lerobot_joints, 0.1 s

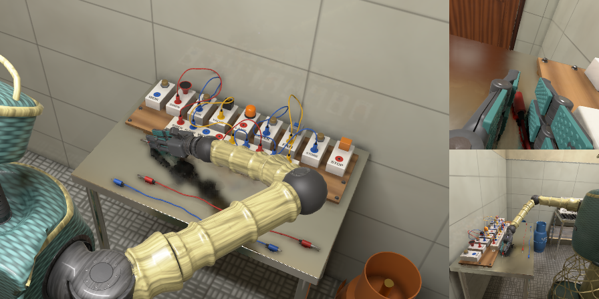R joints 91 33 61 99 18 -21 60, 738 114 880, 5 94 -32, 100 -6 0, 23. Torso joints 650. Base. Camera -319 -665 2198, 62 30 -72, 47 -88 4
{"j1.pos": 90.6, "j2.pos": 32.8, "j3.pos": 61.2, "j4.pos": 98.5, "j5.pos": 18.2, "j6.pos": -20.5, "j7.pos": 59.7, "grip.pos": 20, "t1.pos": 649.8, "forward.pos": 0.0, "left.pos": 0.0, "turn_left.pos": 0.0}

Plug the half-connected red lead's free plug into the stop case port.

{"j1.pos": 90.5, "j2.pos": 32.7, "j3.pos": 61.3, "j4.pos": 98.4, "j5.pos": 18.3, "j6.pos": -20.6, "j7.pos": 59.6, "grip.pos": 0, "t1.pos": 649.7, "forward.pos": 0.0, "left.pos": 0.0, "turn_left.pos": 0.0}
